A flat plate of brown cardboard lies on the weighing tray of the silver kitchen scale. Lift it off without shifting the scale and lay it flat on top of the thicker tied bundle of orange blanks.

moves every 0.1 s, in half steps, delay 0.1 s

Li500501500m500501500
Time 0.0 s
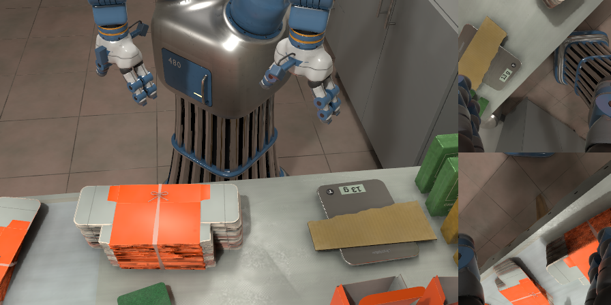C545 R445654456500600500578500438115t500428616i515570617m485570617e436558520 L535638425500600500422500562115t500572616i515429617m485429617e550542488

L507506490500508500500t500495500i500506500m500506500
L514516474500520500500t500488500i500512500m500512500
L524528458500528500500t500488500i500511500m500511500
L532538446500530500500t500498500i500501500m500501500
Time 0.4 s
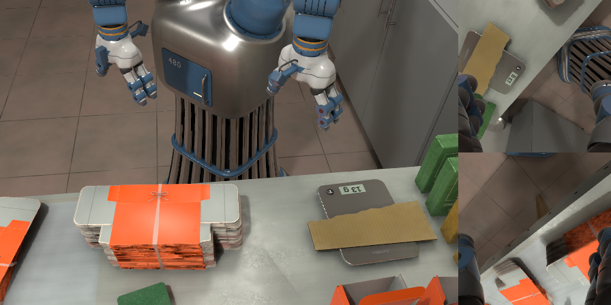C545 R445654456500600500578500438115t500428616i515570617m485570617e436558520 L537641421500600500428500570105t500565617i515438618m485438618e549543485

L534546441500530500500t500490502i500507501m500507501
L535556439500530500500t500498500i500502500m500502500
L533566443498530499500t500492501i500506501m500506501
L529574452498528499500t500486501i500511501m500511501
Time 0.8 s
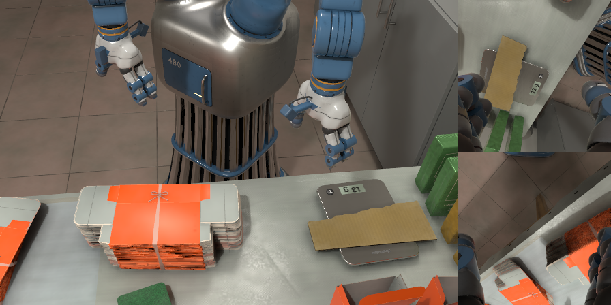C545 R445655456500600500578500438115t500428616i515570617m485570617e436558520 L545654406500600501449500586092t500558617i515443618m485443618e548554468

L523580460497528501500t500502499i500499499m500499499
L518584466499530502500t500496500i500504500m500504500
L514584475500530500500t500508498i500495499m500495499
L509582485498530499500i500496499m500496499
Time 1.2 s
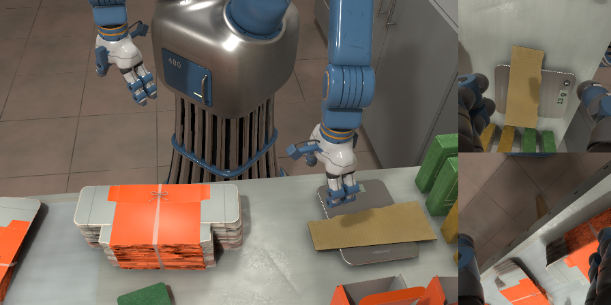C545 R445655456500600500578500438115t500428616i515570617m485570617e436558520 L550673398500600501470499595085t500554617i515446618m485446618e549567455

L505576489498528499500
L505568494498524499500
L503556495497518501500
L502546496
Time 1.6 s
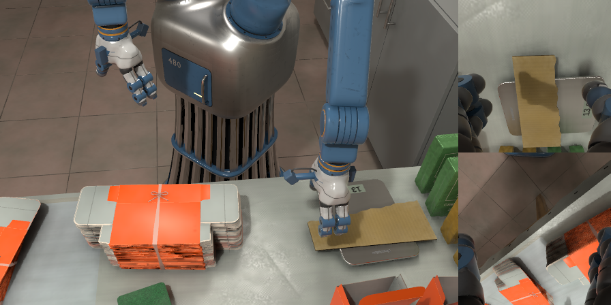C545 R445655456500600500578500438115t500428616i515570617m485570617e436558520 L551687396500600500487500599093t500559616i515443618m485443618e550576450

L503530499
hold
hold
hold
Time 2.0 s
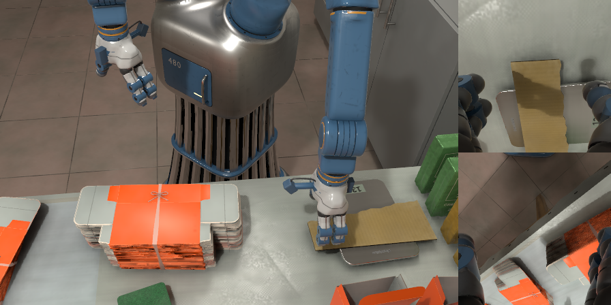C545 R445655456500600500578500438115t500428616i515570617m485570617e436558520 L551693396500600500489500599094t500559616i515442618m485442618e551580447

hold
L506520501
L512540503
L514550504
L510550502501500498500
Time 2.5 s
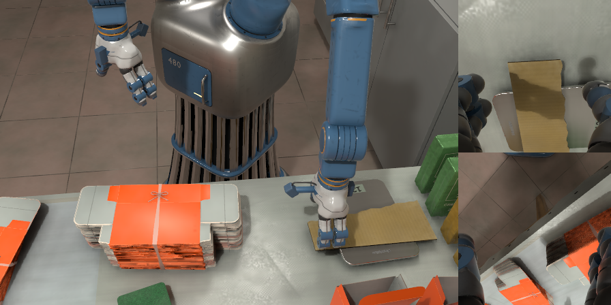C545 R445655456500600500578500438115t500428616i515570617m485570617e436558520 L552698396500600500489500599094t500559616i515442618m485442618e552586445

L504544502
L500536500500500500500
L502528501
L502520501
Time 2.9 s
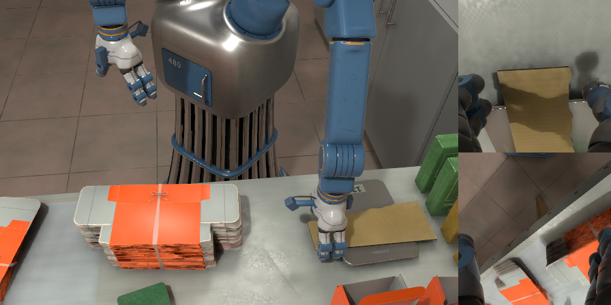C545 R445655456500600500578500438115t500428616i515570617m485570617e436558520 L553708396500600501489500599094t500559616i515442618m485442618e552592443

L500508500
hold
hold
hold
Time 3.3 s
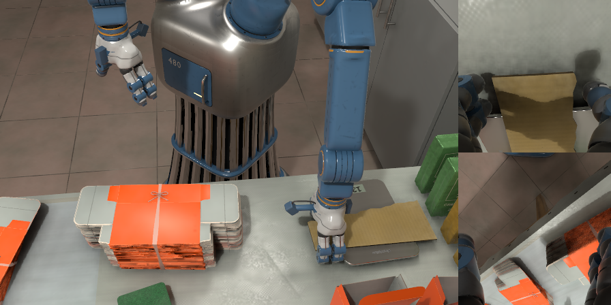C545 R445655456500600500578500438115t500428616i515570617m485570617e436558520 L553710396500600500489500599094t500559616i515442618m485442618e552593442

L500500500t500495500i500505500m500505500
Lt500490500i500511500m500511500
Lt500489500i500511500m500511500
Lt500489500i500511500m500511500
Lt500496500i500503500m500503500
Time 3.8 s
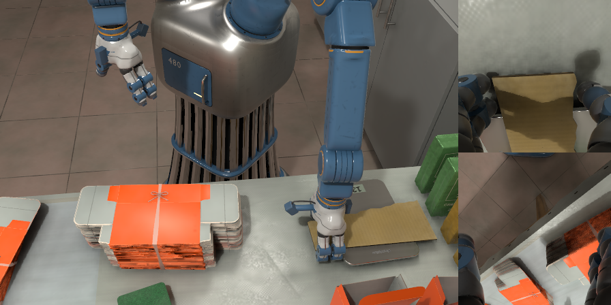C545 R445655456500600500578500438115t500428616i515570617m485570617e436558520 L553710396500600500489500599079t500552616i515450618m485450618e551593442

Lt500498500i500502500m500502500
Lt500496500i500504500m500504500
Lt500493499i500506499m500506499
L500490500
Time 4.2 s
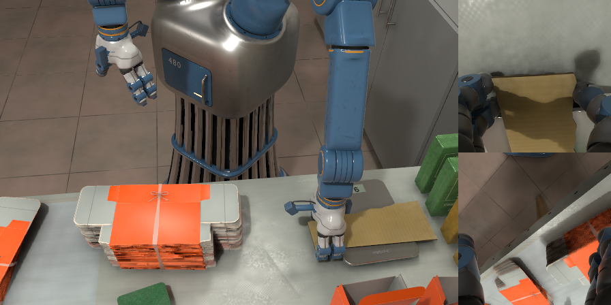C545 R445655456500600500578500438115t500428616i515570617m485570617e436558520 L553710396500600500489500599073t500548616i515453618m485453618e551593442

L500476500t500491499i500507499m500507499
L499458502
L500440500i500507500m500507500
L497426501
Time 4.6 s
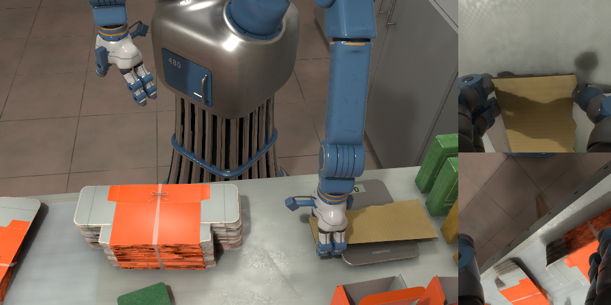C545 R445655456500600500578500438115t500428616i515570617m485570617e436558520 L553703396500600500489500599071t500547616i515454617m485454617e551586445

L491414500e503442528
L480414500
L471426500
L463440498
